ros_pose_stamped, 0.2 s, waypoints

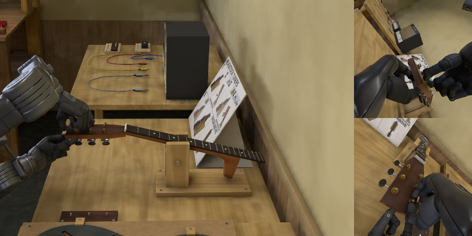R 455 11 194, -1 0 -100, 97 -25 -1, 6, tips 18 32 106, 18 61 108, 7 44 71, -10 41 63, -21 40 56. L 445 17 173, 94 -23 27, -24 -97 1, 5, tips 15 -32 124, 16 -59 126, 7 -45 63, -10 -43 56, -22 -42 51. Base. Camera 295 -1468 865, 28 88 -39, 96 -30 2
right_pose: {position: {x: 0.4550, y: 0.0106, z: 0.1935}, orientation: {x: -0.790, y: -0.613, z: 0.003, w: 0.002}}
right_gripper: {position: 0.0057}
right_thumb: {thumb_x: 0.0178, thumb_y: 0.0317, thumb_z: 0.1065}
right_index: {index_x: 0.0180, index_y: 0.0610, index_z: 0.1077}
right_middle: {middle_x: 0.0067, middle_y: 0.0438, middle_z: 0.0713}
right_ring: {ring_x: -0.0101, ring_y: 0.0406, ring_z: 0.0629}
right_little: {little_x: -0.0214, little_y: 0.0401, little_z: 0.0558}
left_pose: {position: {x: 0.4451, y: 0.0169, z: 0.1729}, orientation: {x: 0.600, y: -0.068, z: 0.791, w: 0.100}}
left_gripper: {position: 0.0053}
left_thumb: {thumb_x: 0.0147, thumb_y: -0.0320, thumb_z: 0.1241}
left_index: {index_x: 0.0156, index_y: -0.0593, index_z: 0.1258}
left_middle: {middle_x: 0.0068, middle_y: -0.0451, middle_z: 0.0630}
left_ring: {ring_x: -0.0104, ring_y: -0.0428, ring_z: 0.0561}
left_little: {little_x: -0.0220, little_y: -0.0421, little_z: 0.0506}
base: {forward: 0.0000, left: 0.0000, turn_left: 0.000}

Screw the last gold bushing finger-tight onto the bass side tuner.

right_pose: {position: {x: 0.4562, y: 0.0105, z: 0.1936}, orientation: {x: -0.606, y: -0.795, z: 0.001, w: -0.002}}
right_gripper: {position: 0.0063}
right_thumb: {thumb_x: 0.0178, thumb_y: 0.0320, thumb_z: 0.1068}
right_index: {index_x: 0.0178, index_y: 0.0627, index_z: 0.1081}
right_middle: {middle_x: 0.0063, middle_y: 0.0439, middle_z: 0.0725}
right_ring: {ring_x: -0.0101, ring_y: 0.0402, ring_z: 0.0640}
right_little: {little_x: -0.0215, little_y: 0.0401, little_z: 0.0573}
left_pose: {position: {x: 0.4449, y: 0.0178, z: 0.1759}, orientation: {x: 0.599, y: -0.067, z: 0.792, w: 0.099}}
left_gripper: {position: 0.0000}
left_thumb: {thumb_x: 0.0236, thumb_y: -0.0512, thumb_z: 0.1178}
left_index: {index_x: 0.0186, index_y: -0.0413, index_z: 0.1185}
left_ring: {ring_x: -0.0106, ring_y: -0.0430, ring_z: 0.0561}
left_little: {little_x: -0.0213, little_y: -0.0412, little_z: 0.0512}
base: {forward: 0.0002, left: 0.0002, turn_left: 0.001}
